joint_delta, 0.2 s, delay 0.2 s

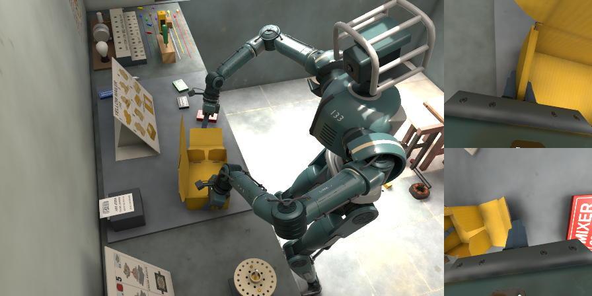R joints 90 57 -110 92 103 -46 33, 522 -255 62, 24 37 -90, -3 -92 -39, 0. L joints 88 31 -111 98 58 -60 78, 532 123 34, 42 -1 -91, -2 -100 1, 10. Torso joints 430. Base. Camera 545 846 1148, -6 -67 -74, -100 7 2

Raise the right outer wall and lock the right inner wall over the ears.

R465465512474514533498500 L475493486490450520530499 T498 B500500500
